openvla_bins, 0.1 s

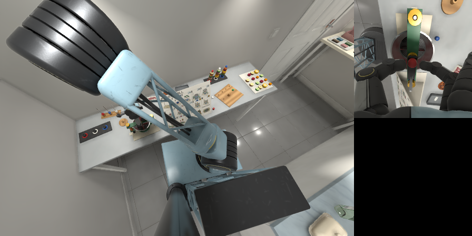R -286 10 887, 1 45 89, -40 -82 41, 28, tips 0 -27 158, 30 125 157, 0 24 160, -30 123 159. Base. Camera 983, 0 -45 -89

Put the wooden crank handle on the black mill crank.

129 124 121 128 128 128 54 128 125 128 128 128 128 128 131 128 128 128 128 128 128 128
